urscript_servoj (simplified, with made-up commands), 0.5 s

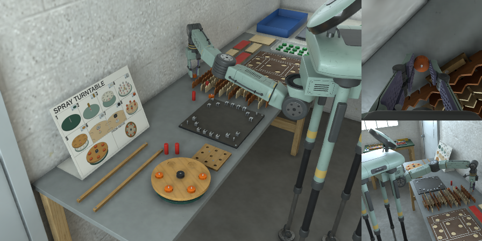R joints 19 103 94 48 -103 -96 -2, 720 -461 40, -1 0 -100, -90 -43 1, 28. Torso joints 604. Base. Camera 499 1400 992, 13 -82 -56, -99 -15 -1
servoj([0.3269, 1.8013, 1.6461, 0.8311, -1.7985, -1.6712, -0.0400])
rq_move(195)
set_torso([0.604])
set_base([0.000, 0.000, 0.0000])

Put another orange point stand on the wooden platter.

servoj([0.1024, 1.9066, 1.5884, 1.0788, -1.8826, -1.7131, -0.0796])
rq_move(255)
